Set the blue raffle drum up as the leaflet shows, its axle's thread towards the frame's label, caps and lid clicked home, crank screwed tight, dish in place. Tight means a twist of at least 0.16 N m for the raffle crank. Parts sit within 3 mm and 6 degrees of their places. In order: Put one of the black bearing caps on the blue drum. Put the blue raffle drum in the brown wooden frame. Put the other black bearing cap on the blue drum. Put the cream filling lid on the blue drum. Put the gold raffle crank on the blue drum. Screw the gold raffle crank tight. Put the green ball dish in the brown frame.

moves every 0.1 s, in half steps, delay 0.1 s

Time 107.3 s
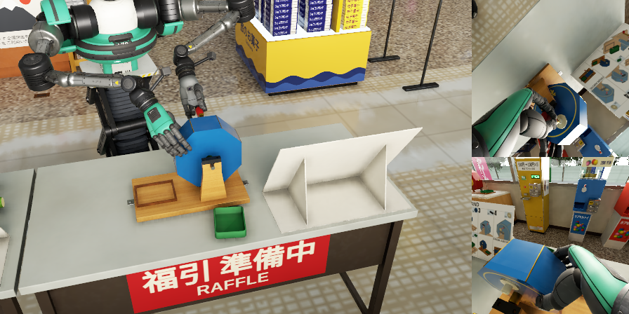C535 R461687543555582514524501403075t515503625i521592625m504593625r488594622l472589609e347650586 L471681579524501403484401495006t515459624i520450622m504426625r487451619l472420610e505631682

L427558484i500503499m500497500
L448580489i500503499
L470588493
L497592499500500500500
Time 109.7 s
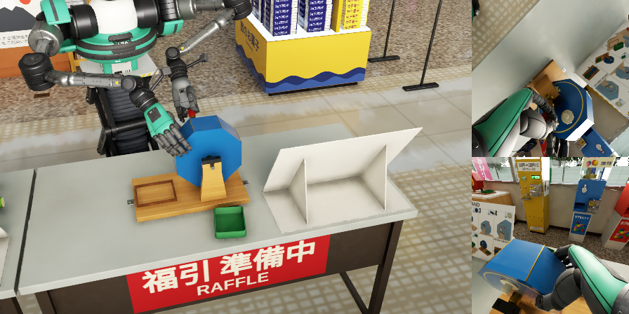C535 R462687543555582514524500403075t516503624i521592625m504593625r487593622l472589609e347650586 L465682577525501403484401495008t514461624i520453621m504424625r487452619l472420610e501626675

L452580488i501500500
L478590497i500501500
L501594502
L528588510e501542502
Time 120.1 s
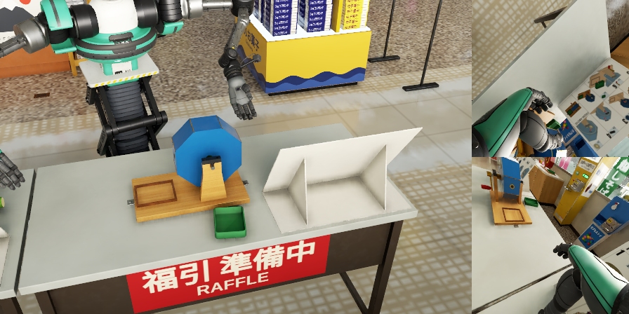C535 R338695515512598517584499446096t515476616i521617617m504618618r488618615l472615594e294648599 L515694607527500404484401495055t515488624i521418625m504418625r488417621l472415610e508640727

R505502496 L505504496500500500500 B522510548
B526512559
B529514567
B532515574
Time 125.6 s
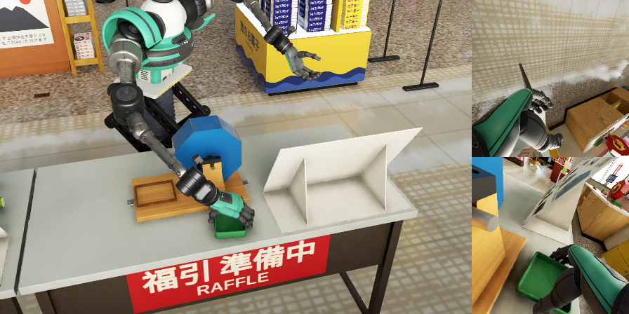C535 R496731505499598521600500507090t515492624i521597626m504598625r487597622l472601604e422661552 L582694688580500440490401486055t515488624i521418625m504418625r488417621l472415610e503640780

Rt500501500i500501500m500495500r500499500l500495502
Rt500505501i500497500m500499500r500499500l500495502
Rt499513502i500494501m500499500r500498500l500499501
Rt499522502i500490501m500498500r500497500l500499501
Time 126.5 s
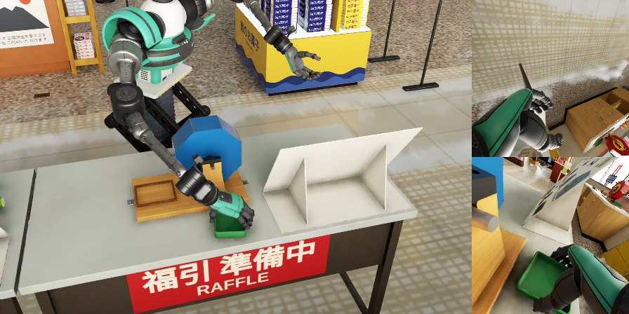C535 R496731505499598521600500507085t516495624i521596625m504596625r487595622l472595607e422661552 L582694688580500440490401486055t515488624i521418625m504418625r488417621l472415610e503640780

R477432476500512500500l500501500e455460485
R446418463500526500500l500499500
R417426458500540500500
R397442462500554500500l500501499
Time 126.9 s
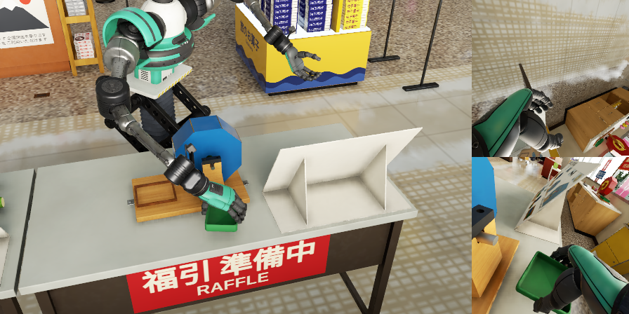C535 R488718499501598520600500494085t516495624i521596625m504596625r488596621l473595607e413655549 L582694688580500440490401486055t515488624i521418625m504418625r488417621l472415610e503641780

R393460476500560500500l500498501
R406474488500556500500
R427480496500546500500
R460488498502526499500
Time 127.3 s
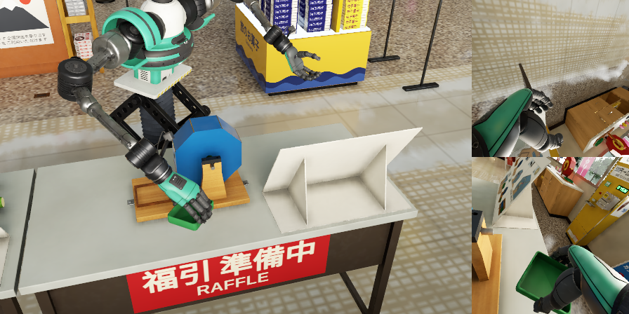C535 R468710494509598518589500455085t515495624i521596625m504596625r488596621l472595607e388641552 L582694688580500440490401486055t515488624i521418625m504418625r488417621l472415610e503641780

Rl500502499
hold
hold
Rl500502499
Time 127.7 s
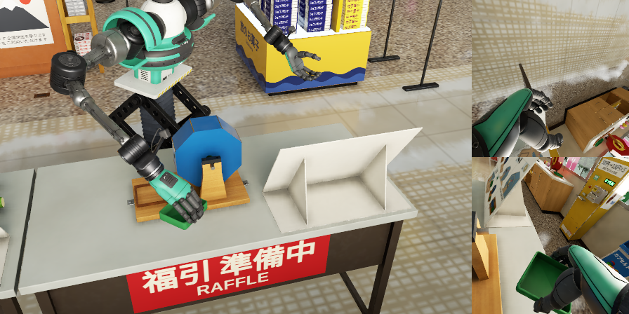C535 R465710494511598518586500449085t515495624i521596625m504596625r488596621l473597606e383637553 L582694688580500440490401486055t515488624i521418625m504418625r488417621l472415610e503641780

hold
Rl500503499 B498502497
Rr500496501l499507497 B493509488
Rl500502499 B486519476
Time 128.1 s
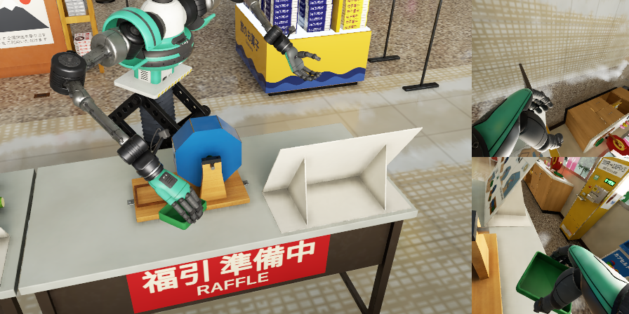C535 R464710494511598518586500448085t515495624i521596625m504596625r488596621l472600605e383637554 L582694688579500439490401486055t515488624i521418625m504418625r488417621l472415610e503641780

B480528464
Rr500497500l500502499 B475534456
B473538451
B472539450
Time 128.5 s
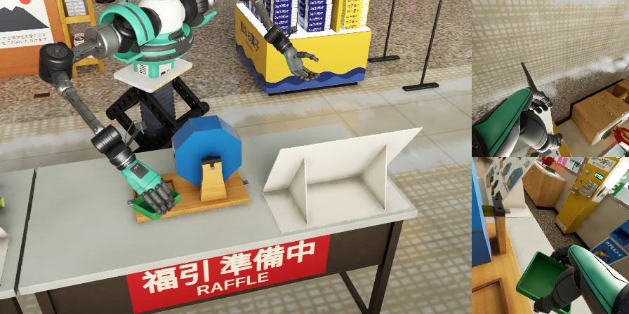C535 R441709506513598517580500439085t515496624i521596625m504596625r487596622l472603603e369637571 L580694686572500431488401488055t515488624i521418625m504418625r488417621l472415610e510641785

Rl500499500 B474537453
B478531460
Rl500501500 B483523470
Ri499489501l500504498 B490513482
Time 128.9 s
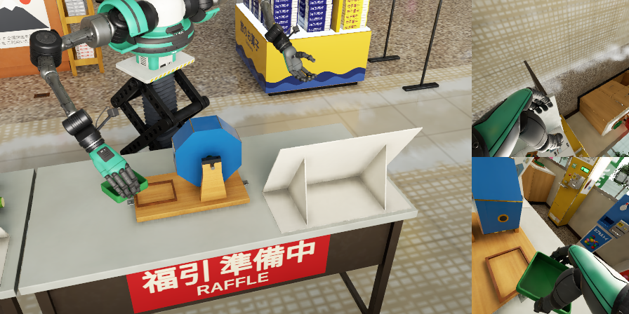C535 R417709523515598515571500430085t515496624i521596625m504596625r487596621l472602603e353637597 L577694684563500423487401489055t515488624i521418625m504418625r488417621l472415610e521641790

R500504494500500500500
hold
Ri500489501l500498501
hold
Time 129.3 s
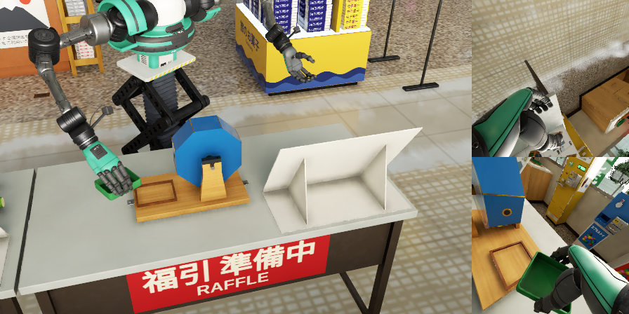C535 R413710525515598515570500428085t515496624i521596625m504596625r487596621l472606601e349637604 L577694682562500421487401489055t515488624i521418625m504418625r488417621l472415610e523641791

hold
Rl500501499
R500500500
hold
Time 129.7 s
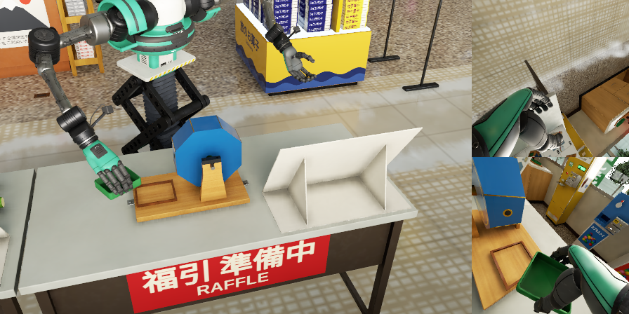C535 R413709525515598514570500428085t515496624i521596625m504596625r487596621l472605602e349637604 L577694683562500421487401489055t515488624i521418625m504418625r488417621l472415610e523641791

hold
hold
R508474506500508500500
R518458511500518500500
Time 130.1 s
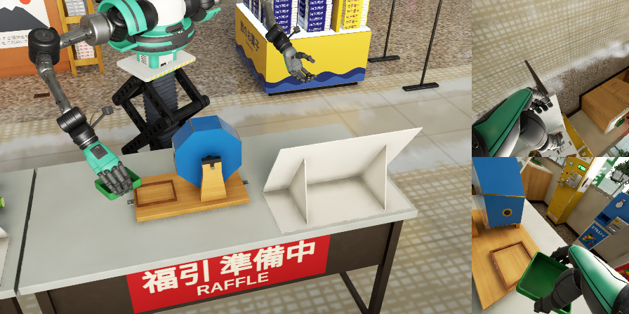C535 R413709525515598515569500428085t515496624i521596625m504596625r487596621l472605601e349637604 L577694683562500421487401489055t515488624i521418625m504418625r488417621l472415610e523641791

R530476520498532501500
R538512528498542501500
R546530531500546500500t501519501l500501500
R548534533500546500500
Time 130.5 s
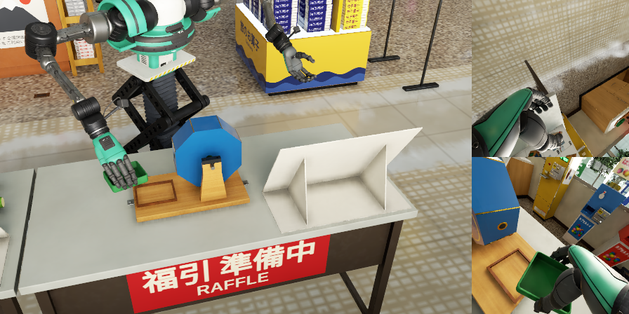C535 R420707530517598510550500414085t515496624i521596625m504596625r487596621l472606601e347633606 L577694683562500421487401489055t515488624i521418625m504418625r488417621l472415610e523641791

R547534529499542498500
R540534521499530498500t500519502m501494500l500498501
R529532512499516498500
R521528508
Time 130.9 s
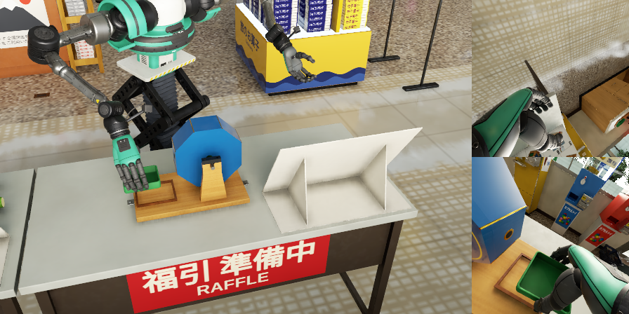C535 R429714535520598506527500404085t515496624i521596625m504596625r487596621l472605601e349636604 L577694683562500421487401489055t515488624i521418625m504418625r488417621l472415610e523641791

R514522504l500501499
R505512503
R501504502
hold
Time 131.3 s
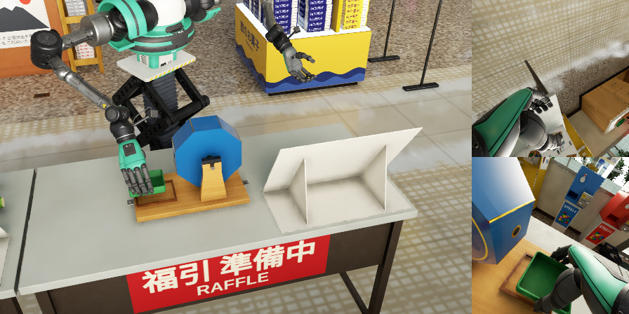C535 R432718535520598505526500403085t515496624i521596625m505596625r487596621l472606601e351639602 L577694683562500421487401489055t515488624i521418625m504418625r488417621l472415610e523641791

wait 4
R498500501
hold
hold
R503498501
R518500503509502495500
R533502504518502490500
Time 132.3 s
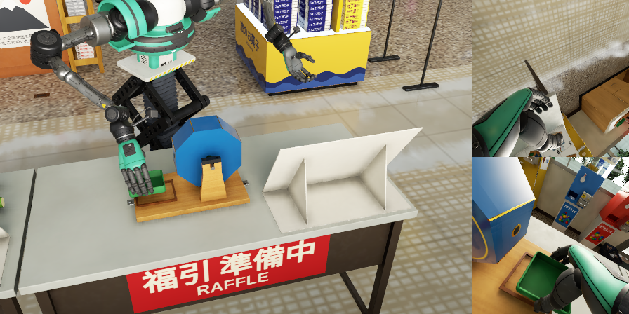C535 R432719536521598506526500403085t515496624i521596625m505596625r487596621l472606601e351639602 L577694683562500421487401489055t515488624i521418625m504418625r488417621l472415610e523641791

R531508505518502492500
R520512504511502494500
R509512501
R501512502
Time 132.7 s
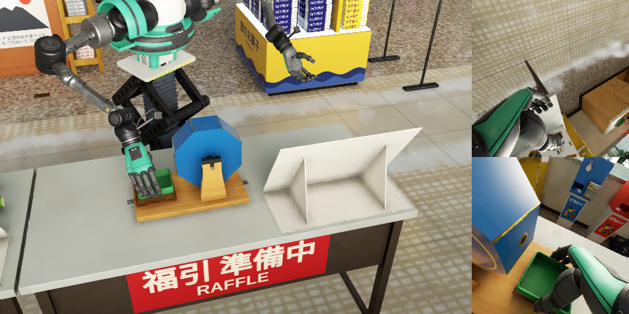C535 R438721537526595516525509404085t515496624i521596625m505596625r487596621l472606601e354643600 L577694683562500421487401489055t515488624i521418625m504418625r488417621l472415610e523641791

R500512500
R500510500
R496506495
R493502490
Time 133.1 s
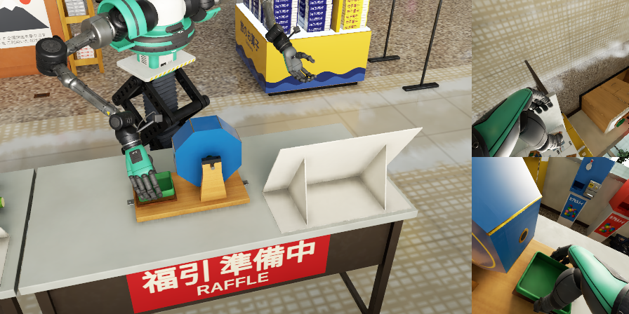C535 R438723537526595516524509403085t515496624i521596625m505596625r487596621l472606601e355644600 L577694683562500421487401489055t515488624i521418625m504418625r488417621l472415610e523641791

R491500486
R491498486
R493502492497500503500
R495506497491500505500
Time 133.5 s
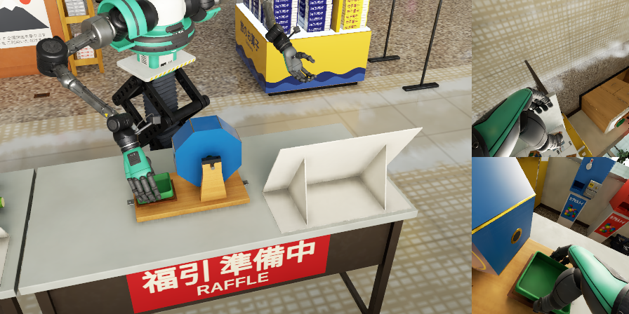C535 R437723535526595516525509404085t516495624i522595625m505595625r487595622l472606601e355644600 L577694683562500421487401489055t515488624i521418625m504418625r488417621l472415610e523641791

R497510499487500506500t497520502m499496500r500497500
R497510499487500506500
R497510499487500506500
R498510501489500506500
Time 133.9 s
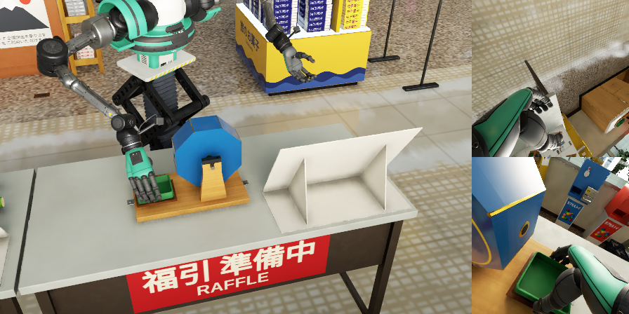C535 R437725535522597509525503403085t516494624i522594626m505595625r487595621l472606601e355645600 L577694683562500421487401489055t515488624i521418625m504418625r488417621l472415610e523641791

R499508503
R500506506496502501500
R500504506
hold
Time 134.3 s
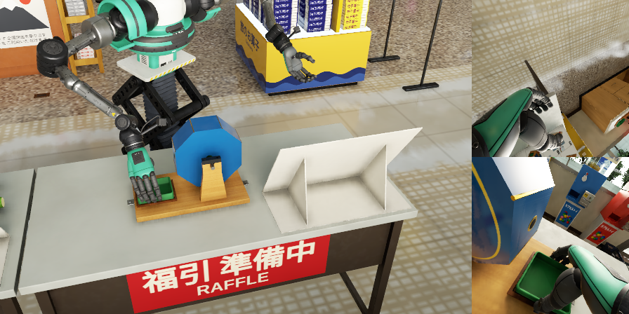C535 R437727536521598504525499403085t515495624i521595625m504596625r487595621l472606601e355645600 L577694683562500421487401489055t515488624i521418625m504418625r488417621l472415610e523641791

hold
Rt500515502i500493501m500496500
R500498500t500505501i500498500m500499500r500499500
R500496500t500499500i500501500m500501500r500501500
Rt500499500i500501500m500501500r500501500l500502499
R500494500t500498500i500502500m500502500r500502500l500503498
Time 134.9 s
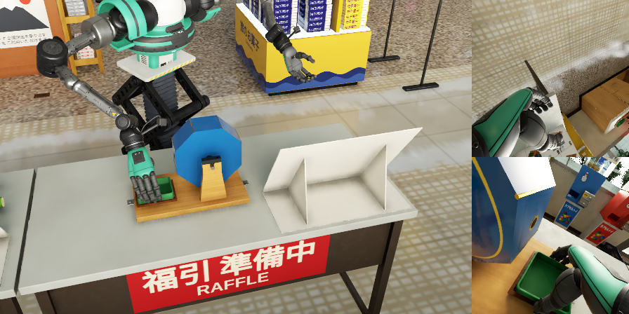C535 R437726536520598504525499403088t515493624i521596625m504597625r487596621l472606601e355645600 L577694683562500421487401489055t515488624i521418625m504418625r488417621l472415610e523641791

R500490500t500498500i500502500m500503500r500503500l500503498
R500466500t500495499i500507500m500507500r500507500l500505496
R498440501t500491496i500511497m500512498r500513498l499510492
R490422507t500489494i500513494m500514495r500515496l498512490
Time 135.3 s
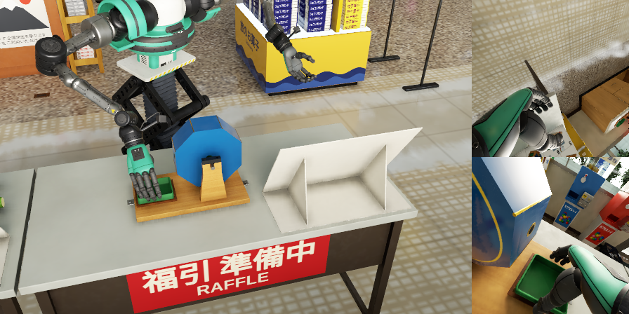C535 R437722536521598504525499403096t515489623i522602625m504602625r487602621l472611597e354644600 L577694683562500421487401489055t515488624i521418625m504418625r488417621l472415610e523641791

R478420516t500492496i500510495m500510496l499508493
R466424524t503495497l500502498
R457428531t501498499l501499501
R454432534l501497503
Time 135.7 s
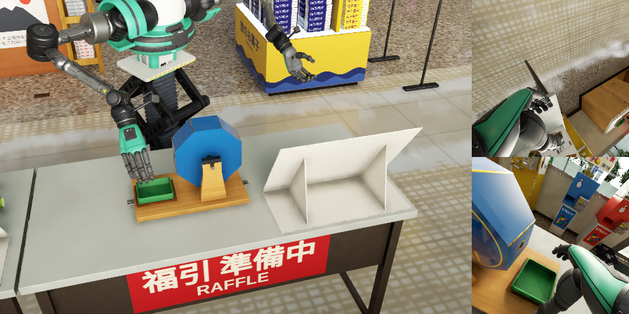C535 R432706540521598503525498403096t516480619i522613620m504614621r487615617l471620590e348634605 L577694683562500421487401489055t515488624i521418625m504418625r488417621l472415610e523641791

R454434534t501500500l501496504e464446550
R459442530l500496504
R466452524t499501500l500496504
R479472513l500496503
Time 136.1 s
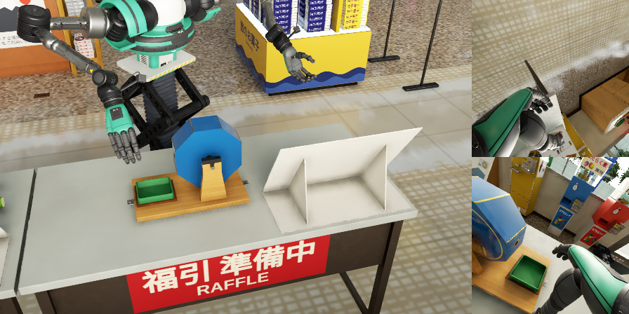C535 R423693547521598503525498403096t517480619i522614620m504614621r487615617l472615594e341622614 L577694683562500421487401489055t515488624i521418625m504418625r488417621l472415610e523641791

R493490504l500497503
Rt499500500
hold
hold
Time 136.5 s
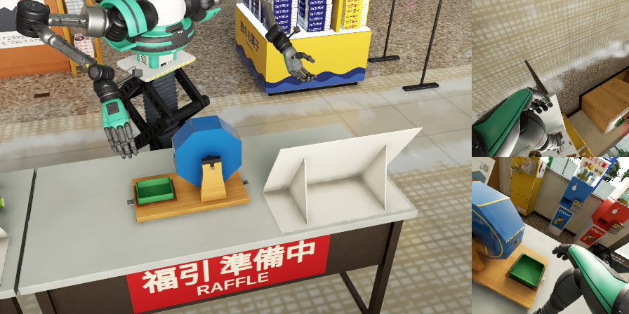C535 R421691548521598504525499403096t515480618i522614620m504614621r487615617l472612597e339619618 L577694683562500421487401489055t515488624i521418625m504418625r488417621l472415610e523641791

hold
hold
hold
hold
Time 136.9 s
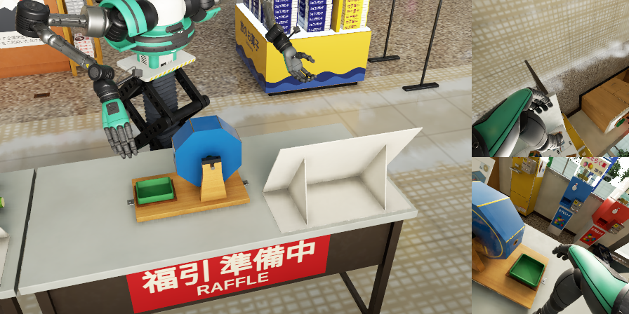C535 R421691548521598504525499403096t515480619i522614620m504614621r487615617l472612597e339619618 L577694683562500421487401489055t515488624i521418625m504418625r488417621l472415610e523641791

hold
hold
hold
hold
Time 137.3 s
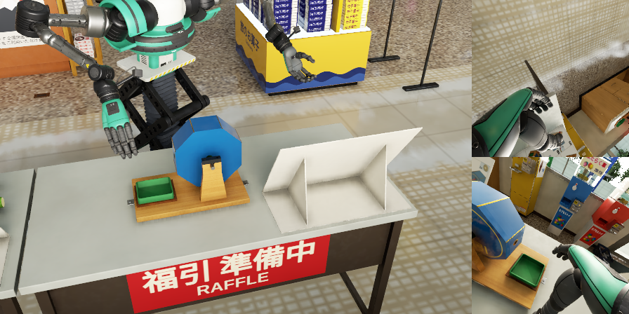C535 R421691548521598504525499403096t515480619i522614620m504614621r487615617l472612597e339619618 L577694683562500421487401489055t515488624i521418625m504418625r488417621l472415610e523641791

done
